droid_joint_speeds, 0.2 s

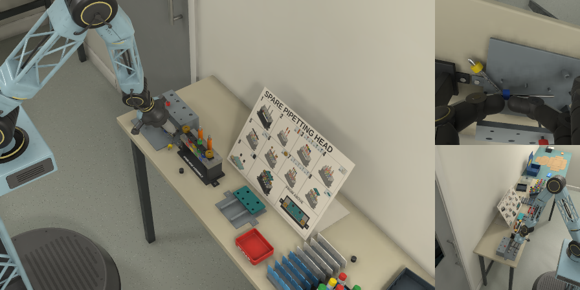R joints 30 37 25 137 21 -15 -135, 600 -34 45, 40 8 -91, -20 98 0, 3, tips 0 -16 158, 30 104 173, 0 10 159, -30 102 174. Torso joints 518. Base. Camera -86 -1351 1509, 39 57 -72, 82 -57 0

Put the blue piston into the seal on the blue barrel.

[-0.06, -0.36, -0.05, 0.01, 0.05, 0.33, 0.07, 1.00, 0.000, -0.011, 0.008, 0.000, 0.011, -0.007, 0.000, 0.017, 0.013, 0.000, 0.008, -0.004, 0.000, 0.000, 0.000, 0.00]
